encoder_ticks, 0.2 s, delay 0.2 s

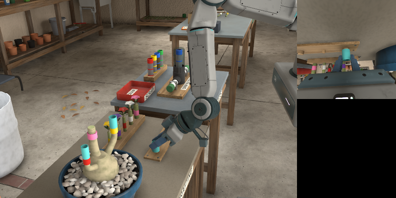R joints -6 68 27 114 40 -60 -27, 586 185 43, 73 -10 -67, 14 99 0, 25. Torso joints 606. Base. Camera 436 1054 620, 17 -89 -42, -98 -17 -4
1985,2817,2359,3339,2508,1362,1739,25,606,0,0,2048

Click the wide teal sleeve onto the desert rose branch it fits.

1984,2724,2389,3357,2593,1402,1680,0,606,0,0,2048
